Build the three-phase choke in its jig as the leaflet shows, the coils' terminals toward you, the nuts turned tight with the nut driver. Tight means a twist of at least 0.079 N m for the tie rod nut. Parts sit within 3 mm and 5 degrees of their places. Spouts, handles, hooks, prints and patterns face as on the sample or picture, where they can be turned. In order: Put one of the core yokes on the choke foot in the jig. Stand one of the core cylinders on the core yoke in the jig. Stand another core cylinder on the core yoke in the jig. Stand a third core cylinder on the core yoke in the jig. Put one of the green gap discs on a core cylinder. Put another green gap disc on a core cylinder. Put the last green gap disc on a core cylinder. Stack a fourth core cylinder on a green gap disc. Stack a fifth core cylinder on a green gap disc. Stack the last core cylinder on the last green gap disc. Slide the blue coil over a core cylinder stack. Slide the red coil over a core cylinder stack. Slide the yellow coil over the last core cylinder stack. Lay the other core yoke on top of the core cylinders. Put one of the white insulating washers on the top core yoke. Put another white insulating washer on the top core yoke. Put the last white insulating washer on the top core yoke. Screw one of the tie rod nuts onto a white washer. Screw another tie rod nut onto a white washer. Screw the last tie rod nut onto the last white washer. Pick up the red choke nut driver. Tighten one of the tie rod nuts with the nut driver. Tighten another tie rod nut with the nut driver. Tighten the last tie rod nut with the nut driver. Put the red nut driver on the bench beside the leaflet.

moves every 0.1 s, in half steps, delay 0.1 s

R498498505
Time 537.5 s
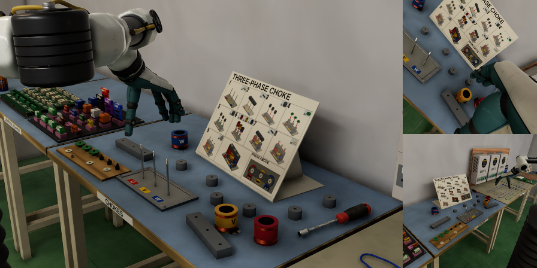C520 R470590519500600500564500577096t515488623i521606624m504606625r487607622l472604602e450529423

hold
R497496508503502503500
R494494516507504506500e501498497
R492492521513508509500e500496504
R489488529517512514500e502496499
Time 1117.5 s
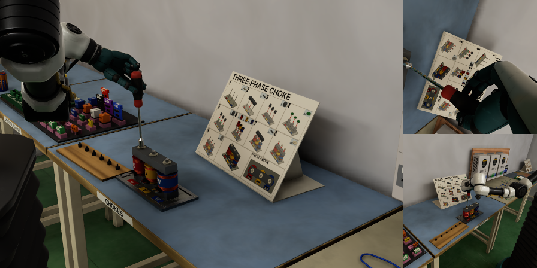C520 R455594598575551458534526591025t516523624i523565625m506561625r490540562l479539556e417576520

Ri499489497r500500497l500500498
Rl500500498
Rm499492497r500501497l500500498
Rt500521494i498488496m499491496l500501498
Rt501524493i498487496m499489495
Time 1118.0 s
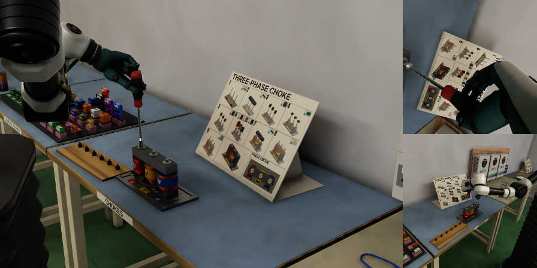C520 R455594598575551458533526591025t516523624i524565625m506561625r491541557l479540552e417576520

Rt501527491i498485495m500488494r499501499l500501499
Rl500501499
Rt501526492r499501499
R499494498r500502499l500501499
R500492500497502499500
R500490500
R498488501498502501500
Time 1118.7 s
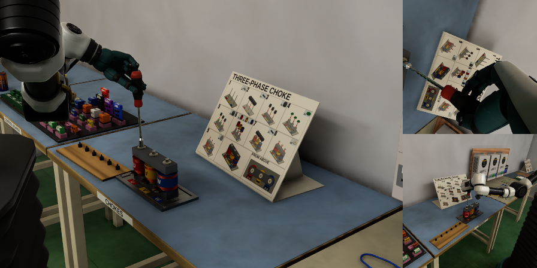C520 R456593599575551458534526591024t516523624i524565625m507561625r490543556l478542551e417576521

R497488499498502501500
hold
hold
R496488495500492500500
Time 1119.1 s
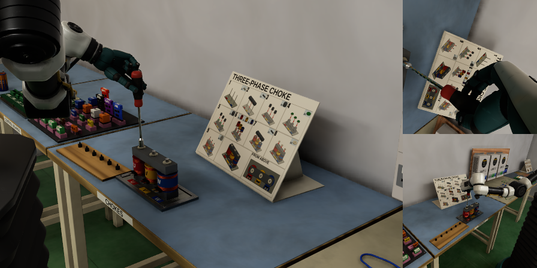C520 R456593599574551456534527590024t517523624i524565625m507561625r490543556l478542551e417575522

R496488495500482500500
R495490494499476498500t498526492m499488495
R494498492499476498500
R495502494500478500500
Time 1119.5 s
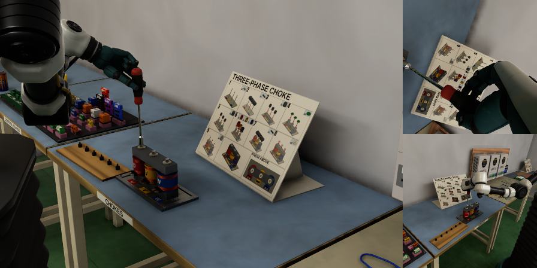C520 R456592599579551465525527593024t516524624i524565625m507561625r490543556l478542551e416579518

R497500497498482501500
R498500496498488501500
R498498496
hold
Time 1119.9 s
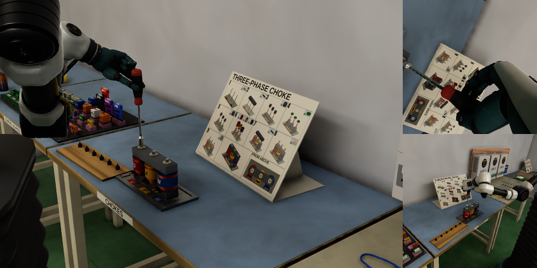C520 R455592599583551475512526596024t516524624i524565625m507561625r490543556l478542551e416583514

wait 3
R498500496
hold
hold
R499500498498512501500
R502500499498524501500
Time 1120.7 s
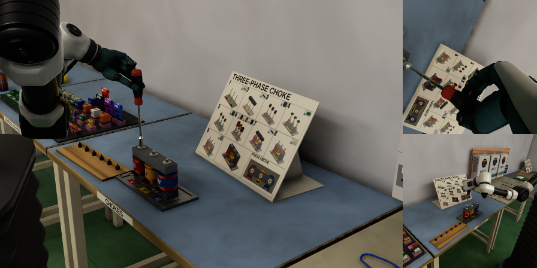C520 R455592599582551475513526596024t516524624i524565625m507561625r490543556l478542551e416583515

R503498501500530500500
R503494501500530500500
R503494501500530500500
R504494498501528502500
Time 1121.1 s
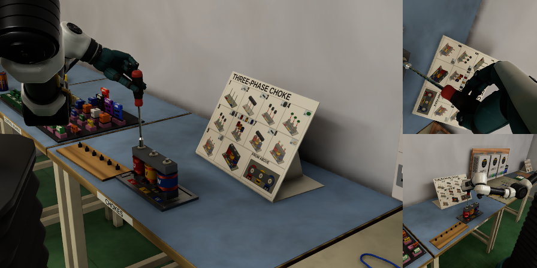C520 R456593599575551458532527591024t516524624i524565625m507561625r490543556l478542551e417575522

R501494497501518502500
R500494496
hold
R498494495497502499500
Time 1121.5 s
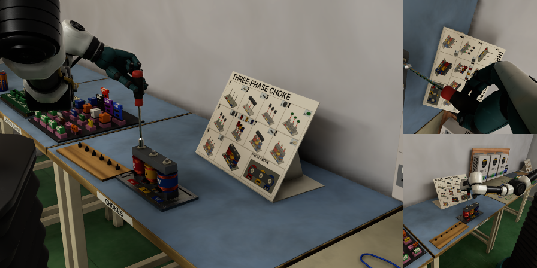C520 R456593599570552451541526587024t515523624i524564625m507560625r490543556l478542551e417572524

hold
R498494496
hold
R498494496499512498500
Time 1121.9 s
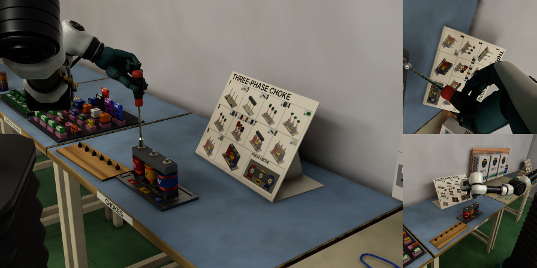C520 R456593599570552451541526587024t514523624i524564625m507560625r490543556l478542551e417571524

R497494499499520498500
hold
Rt503528491m499490495
R498492495
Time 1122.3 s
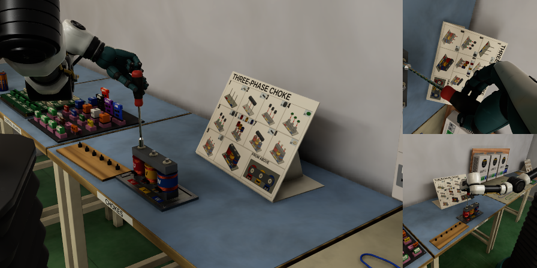C520 R456593599566552446548526584025t514522624i524564625m507560625r490543556l478542551e417567527

hold
hold
R496492495499490498500
R493492494499478498500
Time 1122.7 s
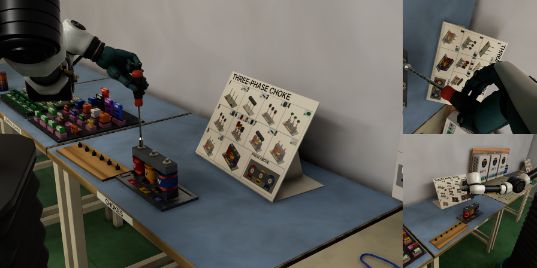C520 R456593599566552446548526584025t514522624i524564625m507561624r490543556l478542551e417567527

R492492493500470500500
R494490492500470500500
R497490493499470498500
R497492493499472498500
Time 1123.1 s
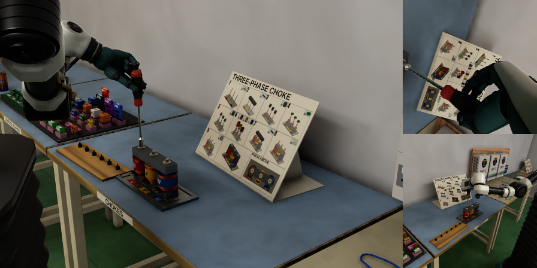C520 R456592599577552462528525593024t515524624i524565625m507561625r490543556l478542551e417579518

R495496494497476499500
R496494495498480501500
R497494497500484500500
R498492496500488500500
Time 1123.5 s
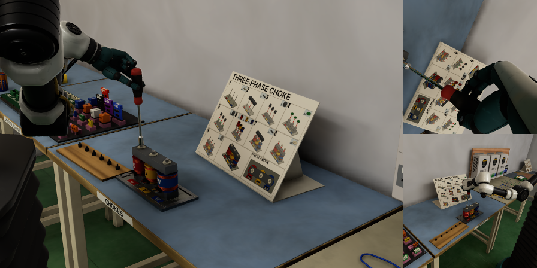C520 R456591599582552476512525596024t515524624i524565625m507561625r490543556l478542551e416584514

Rt503526492m499488495
Rt504518496i498488497m499491497
Rt504517496i498489497
hold
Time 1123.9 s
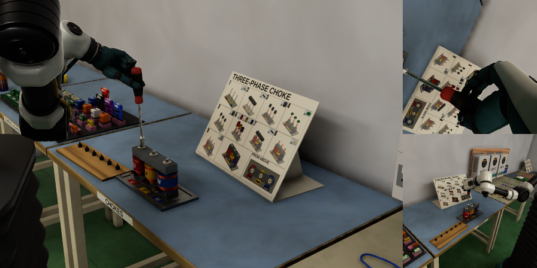C520 R456591599583552479509526596024t514524624i524565626m507562625r490543556l478542551e416584513

R498494496500498500500
R498488496500490500500
R498484495500480500500
R498482495500472500500
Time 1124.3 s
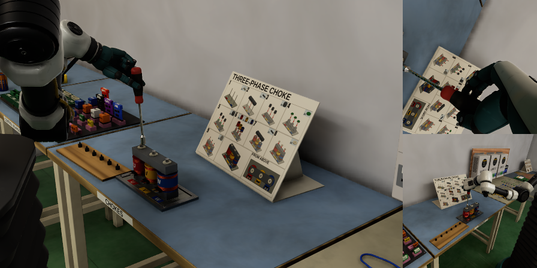C520 R456591599584552481506526596024t516524624i524565626m506561625r490543556l478542551e417585513

R499484494500466500500
R499484494500462500500t502521494i498487495
R500486496498462501500t502523493i498485495m499490496
R502484495499462503500t503526492i497484495m499489495
